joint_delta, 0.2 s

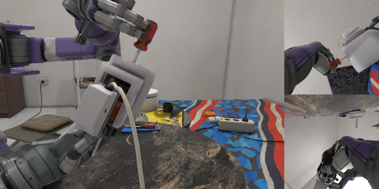R joints 83 1 -26 68 -52 53 -48, 701 108 238, 55 46 69, -41 87 -26, 75, tips 24 4 124, 21 95 125, 4 94 125, -13 93 121. L joints 139 51 -70 111 41 -55 -13, 732 165 401, 85 33 -40, -43 89 -17, 19, tips 14 -29 124, 23 -63 125, 6 -63 125, -10 -43 55. Torso joints 50. Camera 960 -124 375, -60 77 -23, 79 62 2

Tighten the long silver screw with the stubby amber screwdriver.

R503497501496502500498485t496559481i499463497m500481497r501490500 L467580490484638745347485t503485496i499509497m500506497r500500500 T502
